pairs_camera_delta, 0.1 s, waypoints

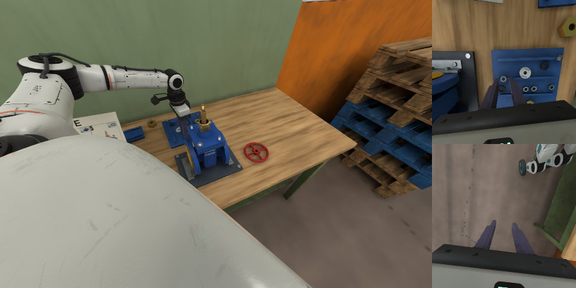R 650 299 9, 0 66 75, -44 -67 59, 45. L -157 -63 718, 0 66 75, -54 -63 56, 29. Base. Head 40 49. Camera 1331, 0 -66 -75

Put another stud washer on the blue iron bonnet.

R: rotation rx=+0.2 ry=-0.5 rz=-0.1 | L: position x=+0 y=+3 z=+2 rotation rx=+0.0 ry=+0.0 rz=-0.4 | base forward=+0 left=+0 turn_left=+0.0
